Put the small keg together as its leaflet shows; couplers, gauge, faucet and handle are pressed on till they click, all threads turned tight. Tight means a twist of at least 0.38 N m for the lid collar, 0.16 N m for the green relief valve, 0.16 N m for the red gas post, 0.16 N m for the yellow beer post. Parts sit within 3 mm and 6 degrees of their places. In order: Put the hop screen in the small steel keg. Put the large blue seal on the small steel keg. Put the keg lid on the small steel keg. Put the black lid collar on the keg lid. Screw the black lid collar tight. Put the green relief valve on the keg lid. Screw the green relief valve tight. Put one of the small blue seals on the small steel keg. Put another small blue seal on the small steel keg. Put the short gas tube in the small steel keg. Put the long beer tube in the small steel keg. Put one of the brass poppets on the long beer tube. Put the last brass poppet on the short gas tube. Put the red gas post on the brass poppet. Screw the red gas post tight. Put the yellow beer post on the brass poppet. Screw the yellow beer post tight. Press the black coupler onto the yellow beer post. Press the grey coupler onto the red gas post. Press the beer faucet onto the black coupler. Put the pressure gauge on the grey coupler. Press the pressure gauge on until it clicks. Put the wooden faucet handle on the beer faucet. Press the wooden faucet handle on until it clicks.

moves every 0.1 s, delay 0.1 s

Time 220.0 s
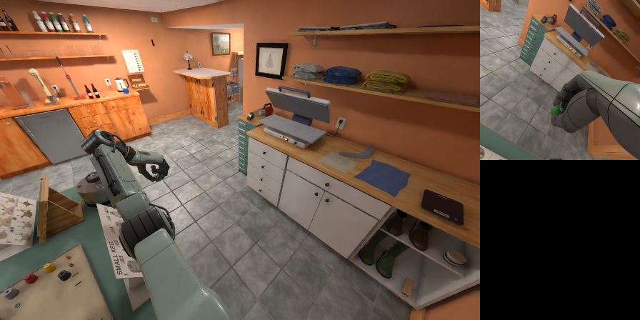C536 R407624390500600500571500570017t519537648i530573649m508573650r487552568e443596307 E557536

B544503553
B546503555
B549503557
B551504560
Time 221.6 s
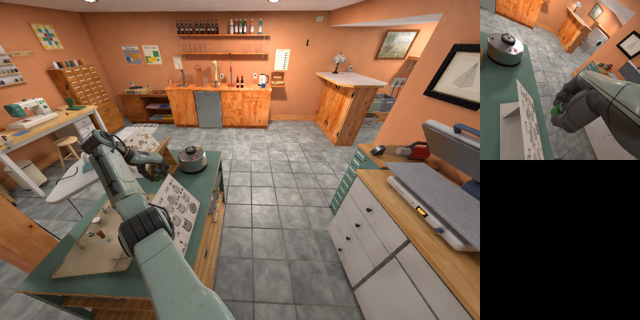C536 R406623390500600500571500570017t519537648i530573649m508573650r487552568e443596307 E557536

B555504563
B554504563
B552504559
B550504557
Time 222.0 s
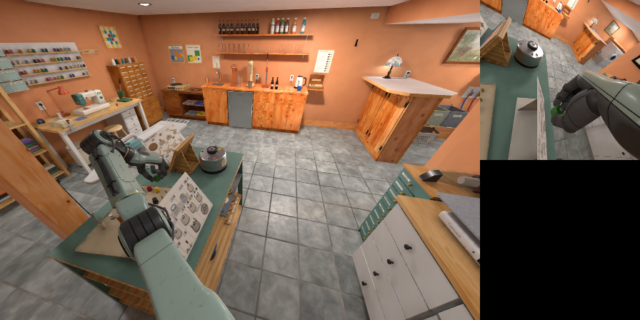C536 R406624390500600500571500570017t519537648i530573649m508573650r487552568e443596307 E557536

B548503553
B546503550
B543503548
R500499500 B540503544
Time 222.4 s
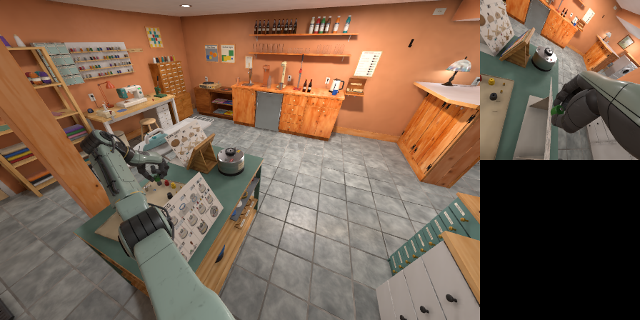C536 R406624390500600500571500570017t519537648i530573649m508573650r487552568e443596307 E557536

B537502539
R500500500 B534502535
B531502532
B528501527
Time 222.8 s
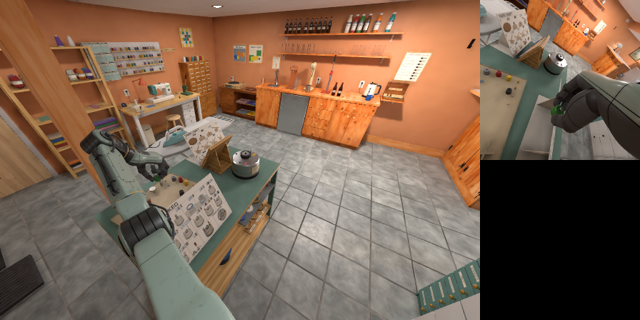C536 R406623390500600500571500570017t519537648i530573649m508573650r487552568e443596307 E557536

B524501522
B520501519
B517501516
R500499500 B513501512
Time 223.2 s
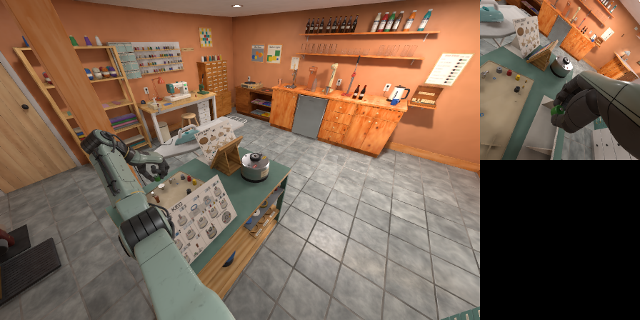C536 R406624390500600500571500570017t519537648i530573649m508573650r487552568e443596307 E557536

R501499500 B509501508
B505501505
R500500499
hold
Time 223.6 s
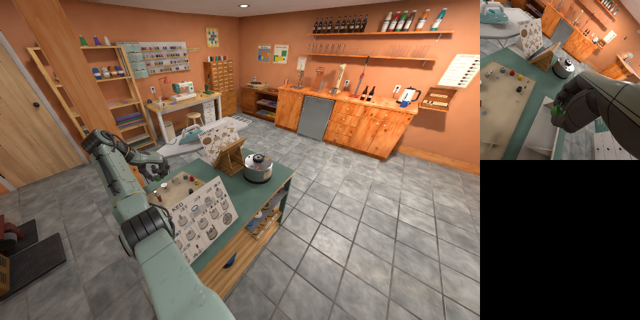C536 R407623390500600500571500570017t519537648i530573649m508573650r487552568e443596307 E557536

hold
hold
hold
hold
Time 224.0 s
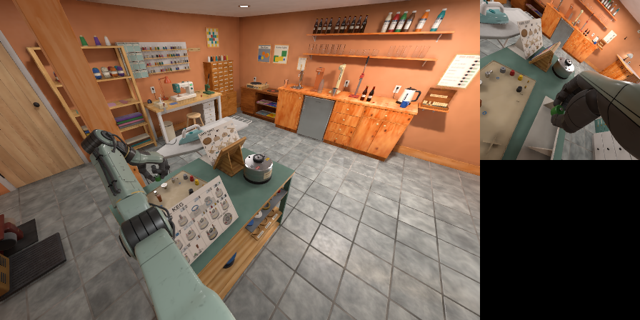C536 R407623390500600500571500570017t519537648i530573649m508573650r487552568e443596307 E557536

hold
B500500500
B505500502
B516500506
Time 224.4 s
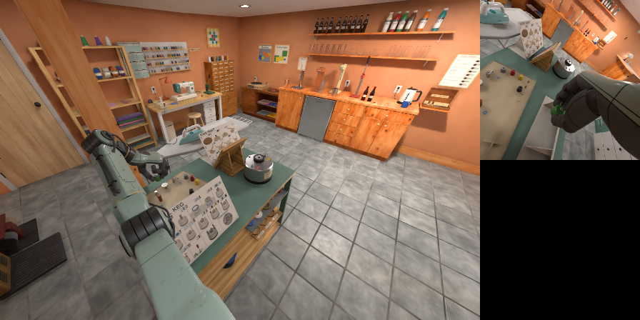C536 R407623390500600500571500570017t519537648i530573649m508573650r487552568e443596307 E557536

B526500507
B529500502
B523499499
B511499496
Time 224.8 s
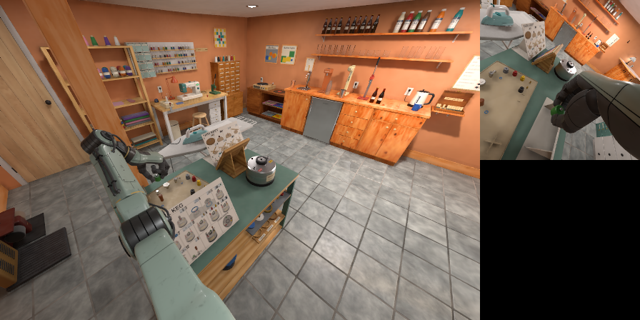C536 R407623390500600500571500570017t519537648i530573649m508573650r487552568e443596307 E557536

B506499501
B510499513
B518500523
R504500502 B526500528
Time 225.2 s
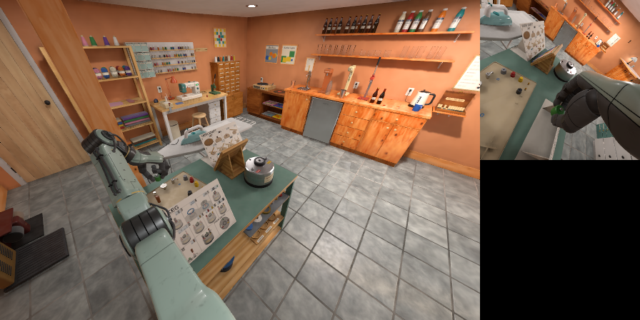C535 R407623391500600500571500570017t519537648i530573649m508573650r487552568e445596308 E557536

B533500532
B539500538
R498500499 B544501547
B549502554
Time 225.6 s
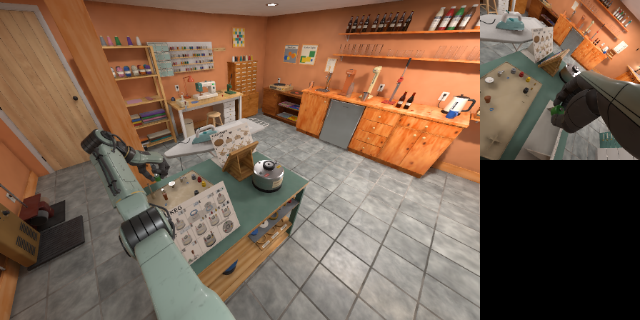C536 R407623390500600500571500570017t519537648i530573649m508573650r487552568e443596307 E557536

B552502558
B555502560
B558503564
R500500500 B560503566
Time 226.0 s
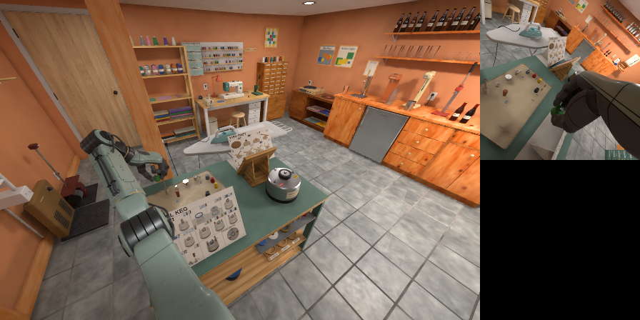C536 R406623390500600500571500570017t519537648i530573649m508573650r487552568e443596307 E557536

B559503565
B558503564
B557503563
B554503560
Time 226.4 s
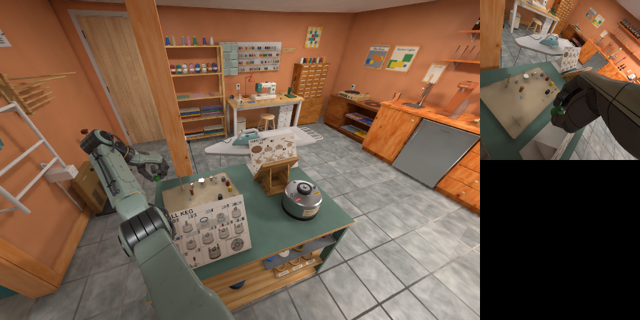C536 R406623390500600500571500570017t519537648i530573649m508573650r487552568e443596307 E557536

B550503556
B546503550
R499500500 B541502543
B535502536
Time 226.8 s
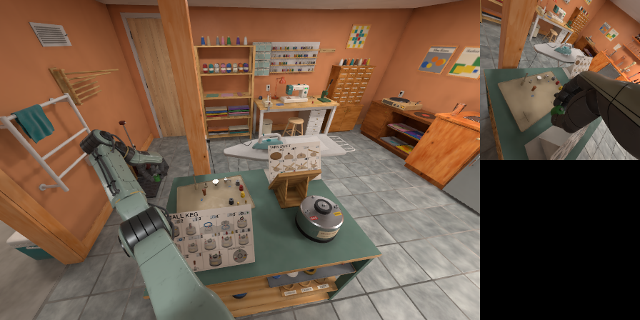C536 R406623390500600500571500570017t519537648i530573649m508573650r487552568e443596307 E557536

B529501531
B522501523
R500500499 B515501515
R500500500 B507501509
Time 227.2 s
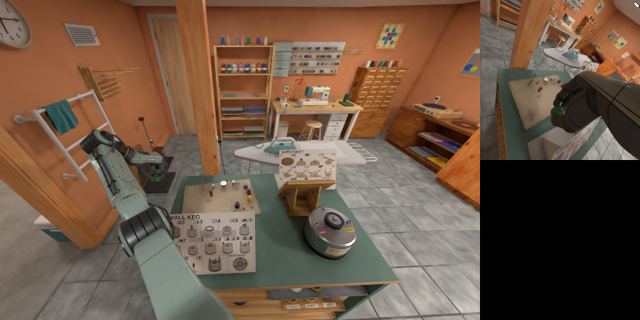C536 R406623390500600500571500570017t519537648i530573649m508573650r487552568e443596307 E557536

hold
hold
hold
hold
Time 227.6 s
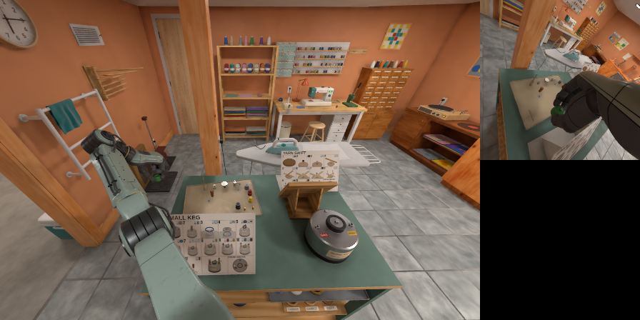C536 R407624391500600500571500570017t519537648i530573649m508573650r487552568e443596307 E557536

hold
hold
hold
Rt502512497i499494499m500493497 B500500500
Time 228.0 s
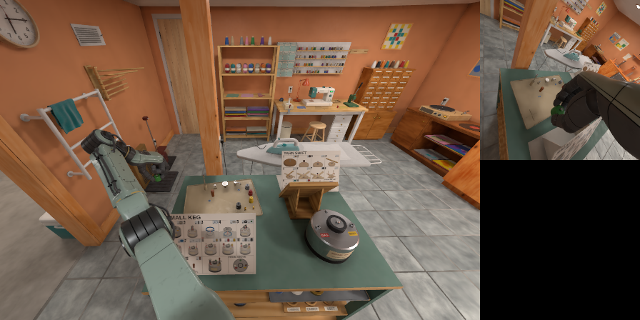C536 R407624390500600500571500570017t519537648i530573649m508573650r487552568e443596307 E557536

R500505500e500505500
R500514500e500514500
R501521500e500521500
R500524500e500523499
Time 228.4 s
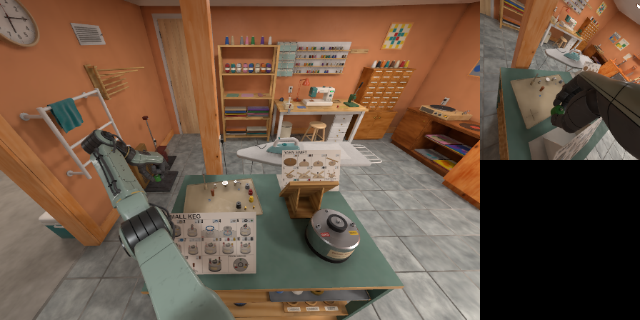C536 R407624391500600500571500570018t520537648i530573650m508573650r487552568e443596307 E557536

R500524500e500523499
R500522499e500522500
R500518499e500520500
R500512500e499516501
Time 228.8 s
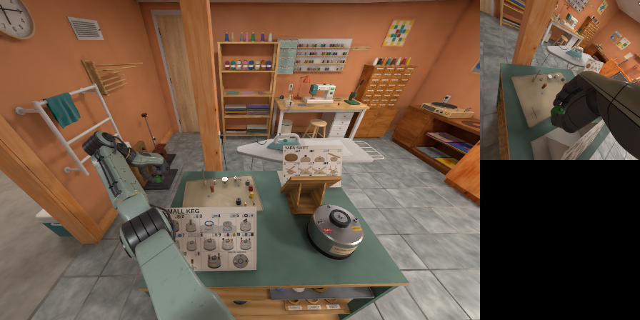C536 R407625390500600500571500570018t520537648i530573650m508573650r487552568e443597307 E557536

R500505500
hold
hold
hold
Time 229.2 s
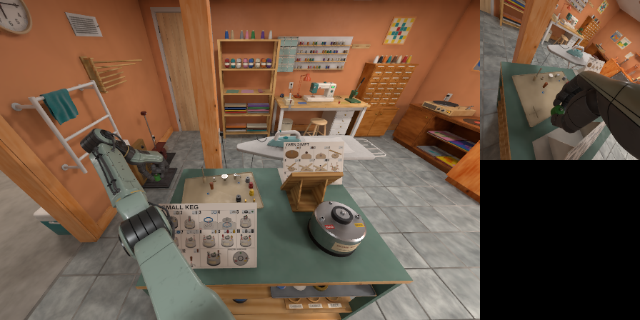C536 R407623390500600500571500570018t520537648i530573650m508573650r487552568e443595307 E557536

hold
R515505503
R531509505
R543513506
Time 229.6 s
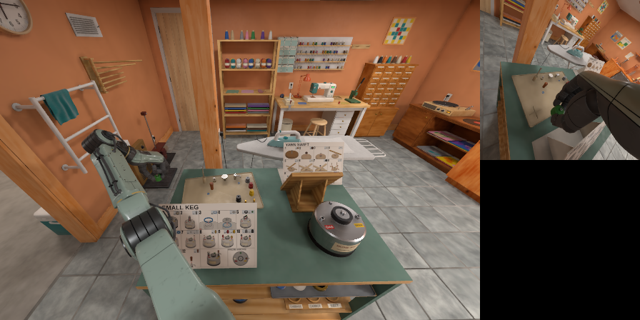C536 R409624391500600500571500570018t520537648i530573650m508573650r487552568e445598307 E557536

R549514507
R551515507
R550514507
R550514507
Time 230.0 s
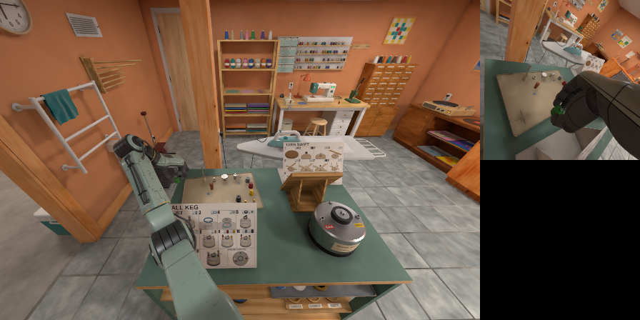C536 R429630394500600500571500570018t520537648i530573650m508573650r487552568e456614309 E557536

R550514506
R551513506
R551512505
R551512504
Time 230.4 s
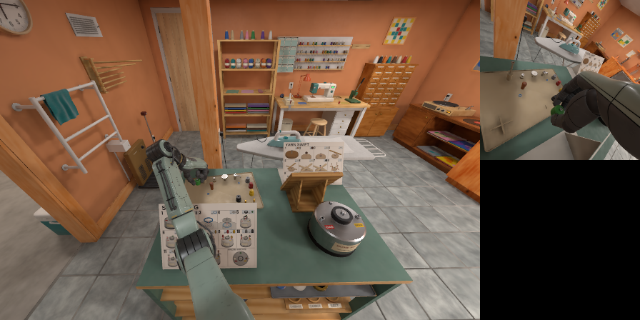C536 R452636397500600500571500570018t520537648i530573650m508573650r487552568e469626309 E557536

R551512504
R551510503500502500500
R551509502500503499500
R551509502500504499500
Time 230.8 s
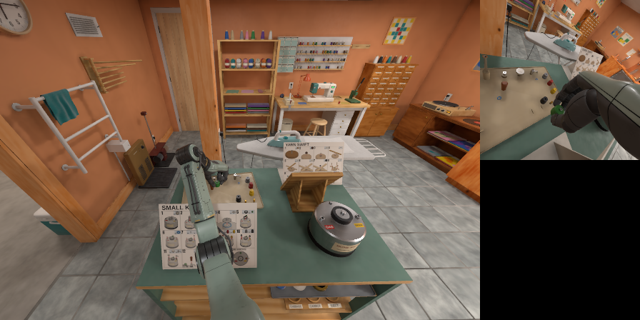C536 R475641399499600500572500569018t520537648i530573650m508573650r487552568e482634309 E557536

R552509501500504500500t500512497i499493498m500494498
R552507501500504500500
R552507500500505499500
R552506500500505499500
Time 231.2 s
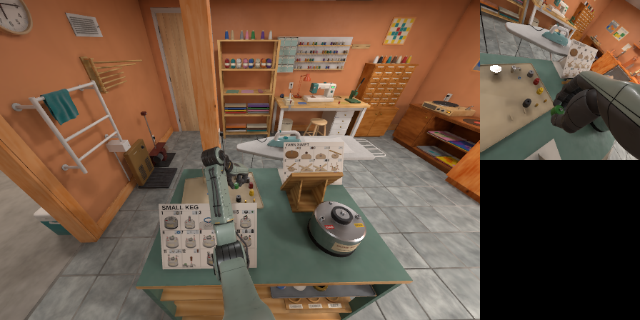C536 R499645399500600500576500565018t519536648i531573650m508573650r487552568e494639309 E557536

R552506499500504500500
R552505498500504500500
R552504497500505499500
R552503497500505499500
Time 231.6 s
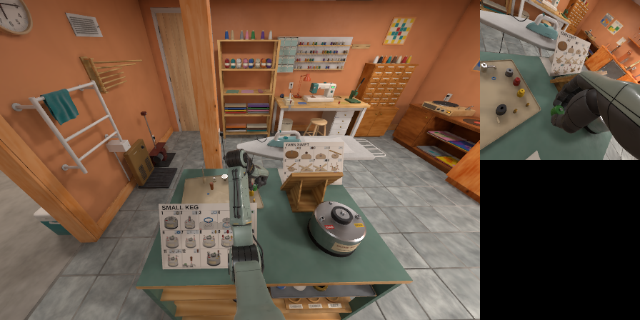C536 R522648399500600500580500560018t519536648i531572650m508573650r487552568e506641308 E557536

R552503496500504500500
R552503496500504500500
R552502496500505499500
R553502495500505499500
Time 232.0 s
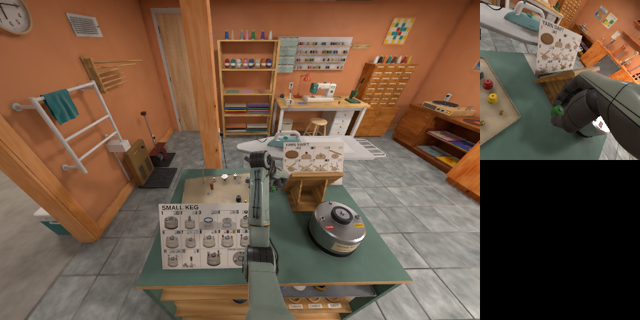C536 R546649397500600500584501554018t519536648i531572650m508573650r487552568e517642308 E557536

R552502495501504500500
R552502495501504500500
R552501495500505499500
R552502495500505499500
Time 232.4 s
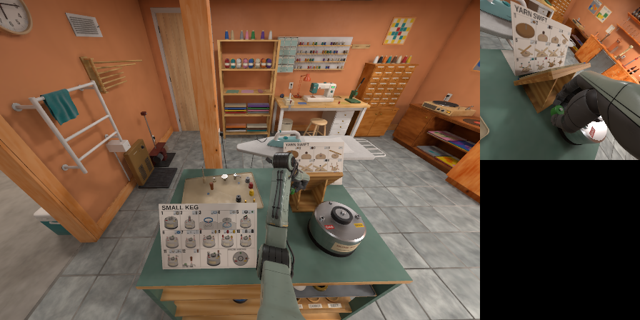C536 R569650395500600500588500548018t519536648i531572650m508573650r487552568e528640307 E557536

R552503495500504499500
R552503495500504499500
R552504495501504500500
R551506495501505500500t502513497
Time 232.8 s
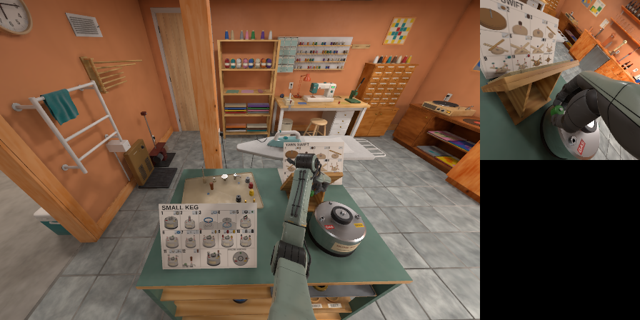C536 R593652393500600499591500542018t519536648i531572650m508573650r487552568e540636307 E557536

R549507496501505499500
R541510497501504499500
R531513497
R517515498500501499500
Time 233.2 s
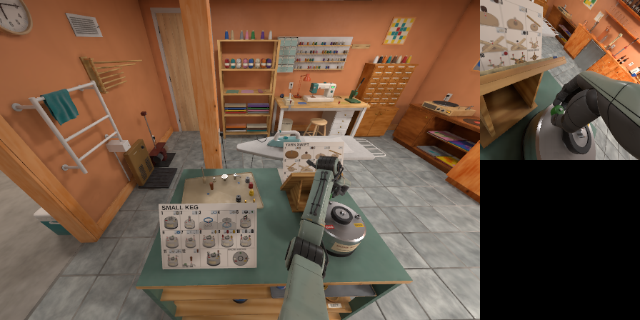C536 R614655391499600500593501536017t520537649i531573650m508573650r487552568e550631307 E557536

R506514500500501499500
R500509500
hold
hold
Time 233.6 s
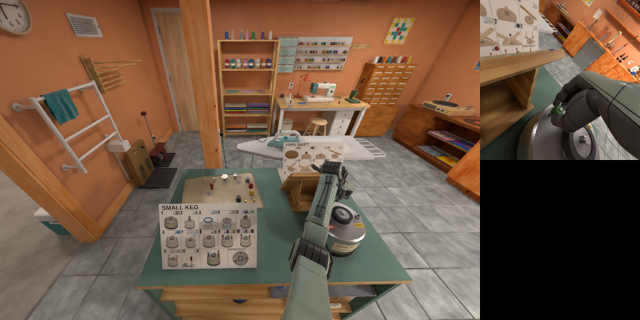C536 R619661391500600500594500535017t520537649i531573650m508573650r487552568e552632306 E557536

hold
hold
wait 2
R499502501
R498503501
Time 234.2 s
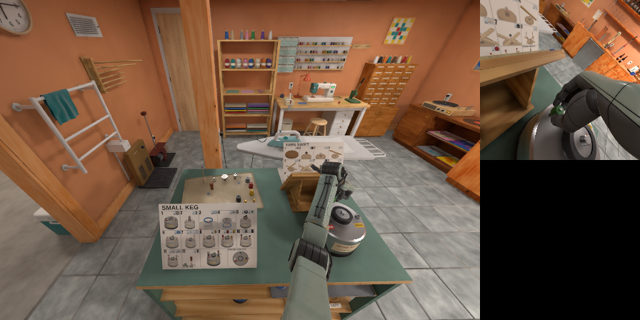C536 R619661391500600500594500535017t520537649i531573650m508573650r487552568e551632306 E557536

R499505500
R500506500
R500506500
R500505500
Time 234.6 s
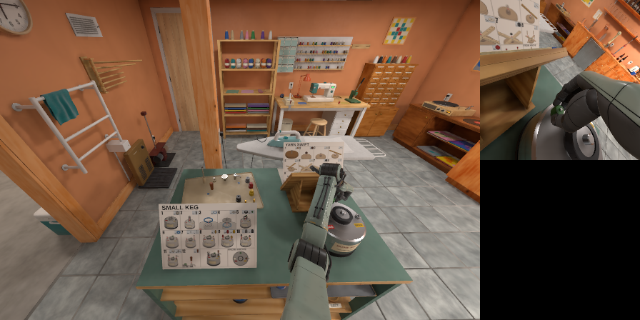C536 R619663391500600500594500535017t520537649i531573650m508573650r487552568e551632305 E557536

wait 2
Rt502510497i499495498m500496498
Rt501503499i500498499m500499499
Rt500499500i500501500m500501500
hold
Ri500501500m500501500
Rt500499500i500501500m500501500
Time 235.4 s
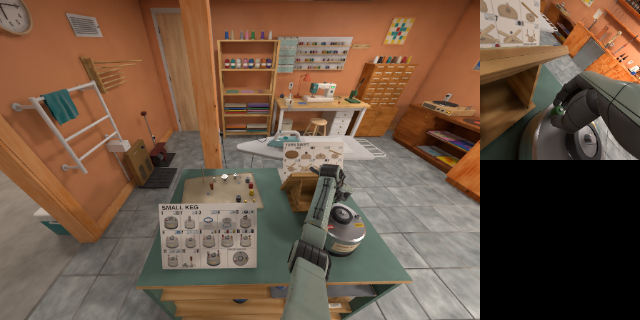C536 R618664391500600500594500535021t519534649i531574650m508575650r487552568e551633305 E557536

Rt500497500i500503500m500503500
Rt500495500i500506500m500506500r500498503
Rt500498500r500497507
Rt500501500m500502500r500497508
Rr500499507
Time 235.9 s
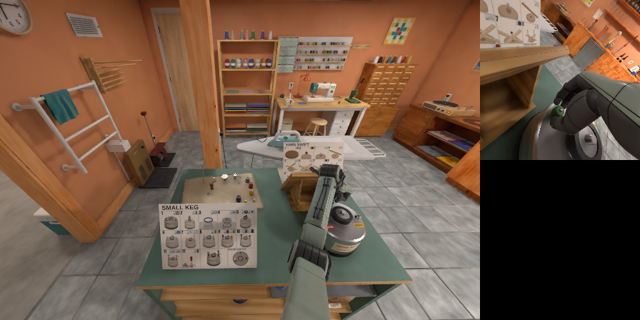C536 R618664391500600500594500535030t519531649i531579650m508580650r487550571e551633305 E557536

Rr500500505
Rr500500503
hold
hold
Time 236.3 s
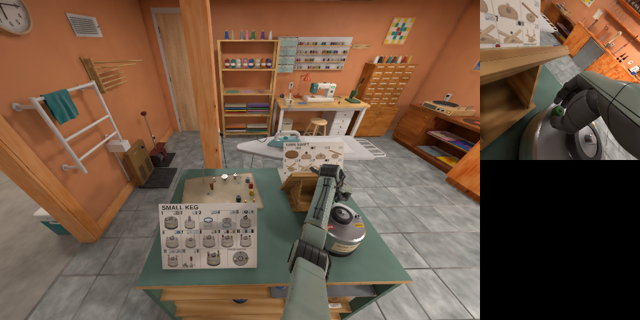C536 R618664391500600500594500535029t519532649i531580650m508580650r487549579e551633305 E557536

R492500508
R488500513
R498500492
R510500469m500498499
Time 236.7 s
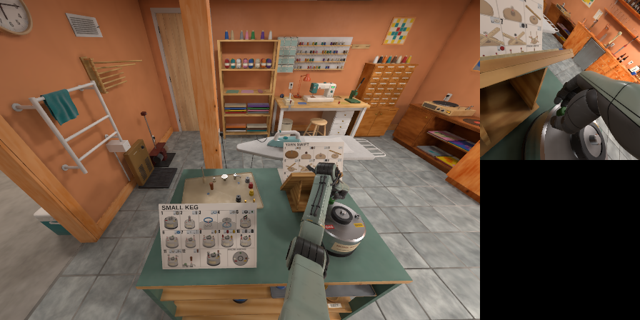C536 R616664394500600500594500535030t519533649i531580650m509582651r487549579e550631307 E557536

R517501475m499496499
R518500497500500501500
R505499523
R489500536
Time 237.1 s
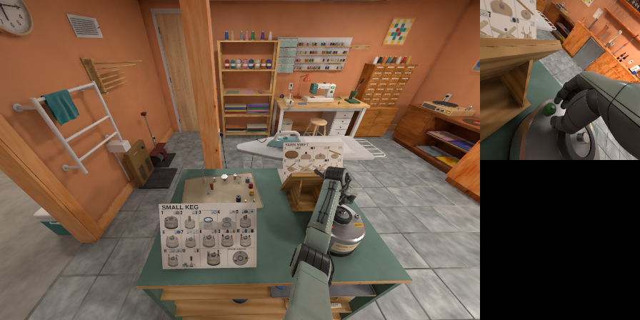C535 R622664389500600500594500535029t519532649i531580650m508580650r487549579e552634304 E557536

R480500525t505503500
R483500504t506507499
R497500477t502502500
R511499462t500501500
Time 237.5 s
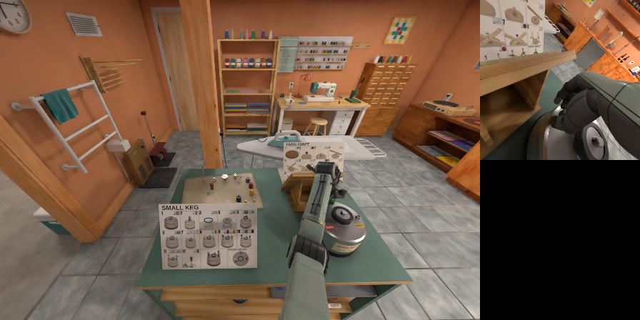C536 R616664394500600500594500535029t520533649i531580650m508581650r487549579e550630307 E557536

R517501474t499500500
R516501499
R504500524
R490500536
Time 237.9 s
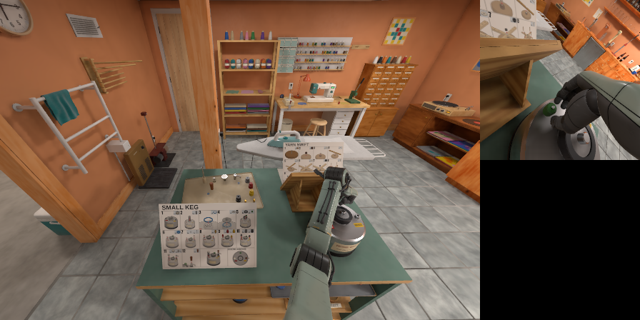C535 R622664389500600500594500535028t519533649i531580650m508580650r487549579e552635303 E557536

R481499525t505502500
R483500504t506507499
R496501477t502502500
R511499462
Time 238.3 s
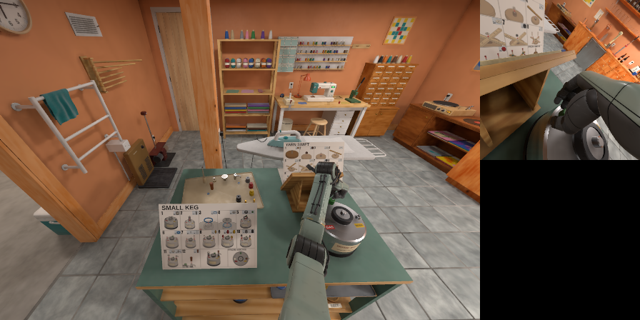C536 R616664394500600500594500535029t520533649i531580650m508581650r487549579e550630307 E557536

R518501474t499500500
R517501499i499497499
R503500524
R489500536
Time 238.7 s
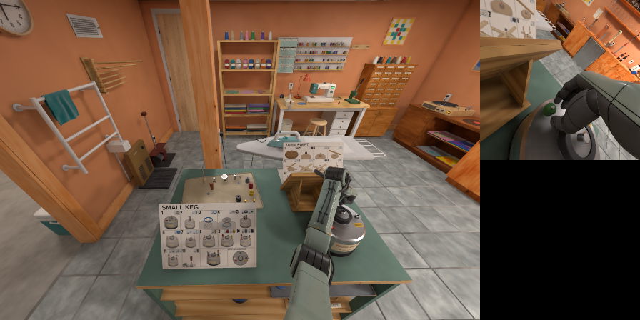C535 R622664389500600500594500535028t519533649i531580650m508580650r487549579e552634303 E557536

R481499525t505502500
R483500504t506506500
R496501477t502502500
R511499462
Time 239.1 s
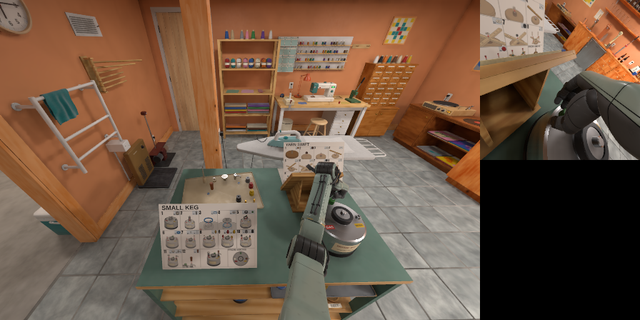C536 R616665394500600500594500535029t520533649i530580650m508581650r487549579e550630307 E557536

R518501474t499500500
R517501499
R504500524
R489500536
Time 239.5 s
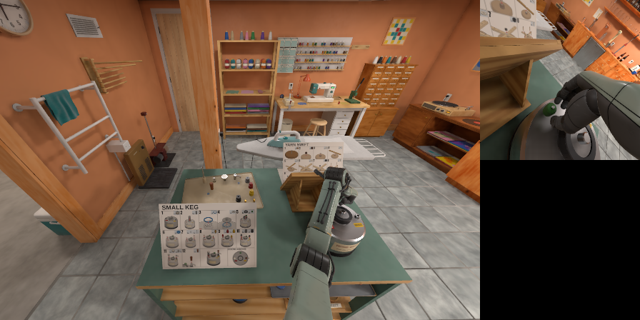C535 R622665389500600500594500535028t519532649i531580650m508580650r487549579e552635303 E557536

R481499525t505503500
R483499504t506507499
R496501476t502502500
R511500462t500500499
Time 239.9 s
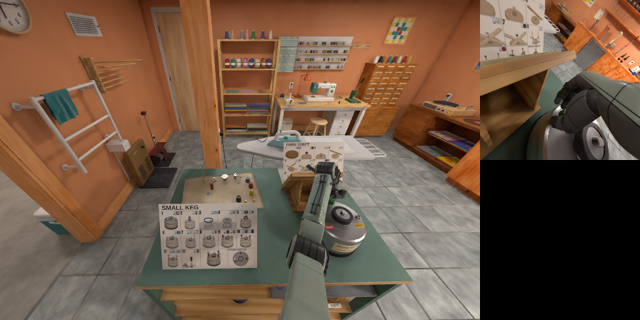C536 R616664394500600500594500535029t520533649i530580650m508581650r487549579e550630307 E557536

R518501474t499499500
R517501499
R504500524
R489500536
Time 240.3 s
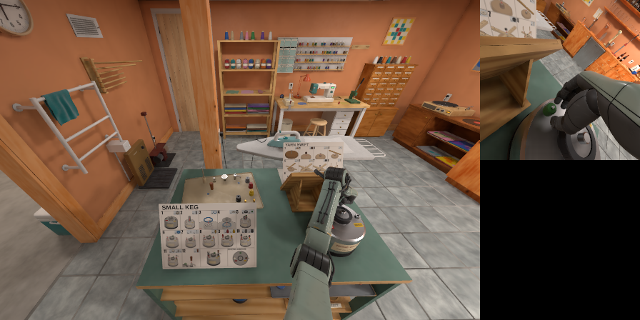C535 R622665389500600500594500535029t519532649i531580650m508580650r487549579e552635303 E557536

R481499525
R483499503t505507499
R496500476t501502500
R509500464
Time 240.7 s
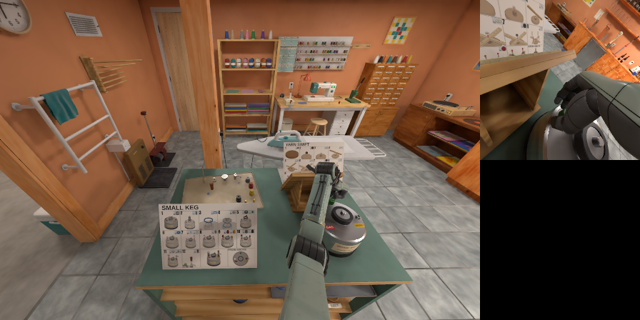C536 R616665394500600500594500535029t520533649i530580650m508581651r487549579e550630307 E557536

R510501483
R504501509
R500500515i500497500
Ri500499500
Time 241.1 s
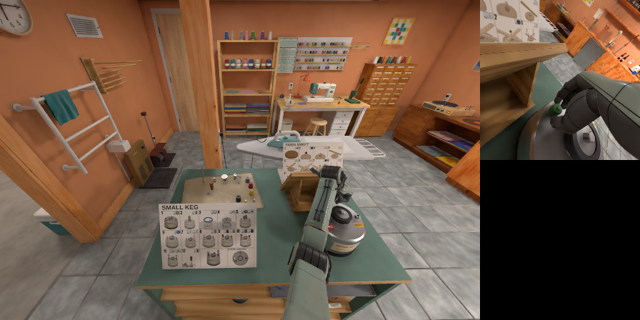C536 R618665391500600500594500535028t519533649i531580650m508580650r487549579e551634304 E557536

R500499500
hold
hold
hold
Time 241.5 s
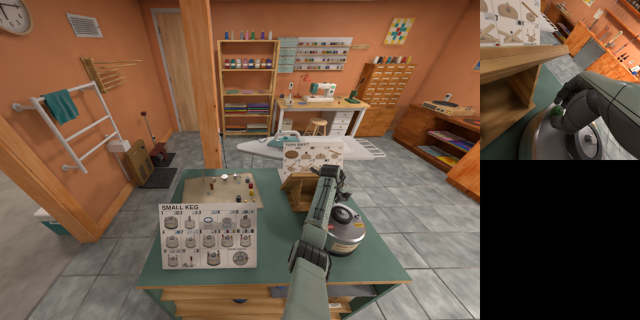C535 R619665391500600500594500535028t519533649i531579650m508580650r487549579e551633305 E557536

R500501501
R501501501
R501500500
hold
